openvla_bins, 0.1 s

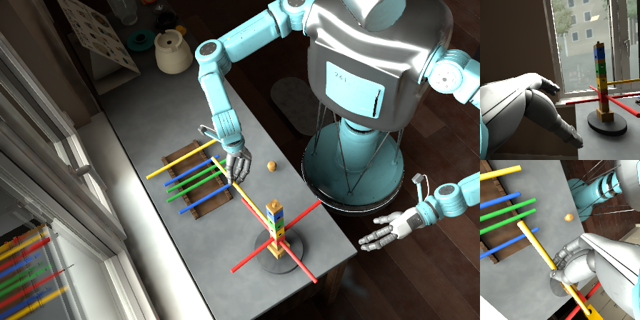R -19 61 1368, -22 91 36, 68 -12 73, 7, tips 15 36 124, 24 58 125, 7 58 126. L 361 197 1232, -68 32 66, 53 -41 74, 96, tips 15 12 123, 21 -106 124, 4 -106 125. Base. Camera 2094, -11 -49 -86

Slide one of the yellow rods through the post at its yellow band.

129 129 127 128 128 128 0 128 128 128 128 128 128 128 128 128 128 128 128 128 128 128 255 128 128 128 128 128 128 128 128 128 128 128 128
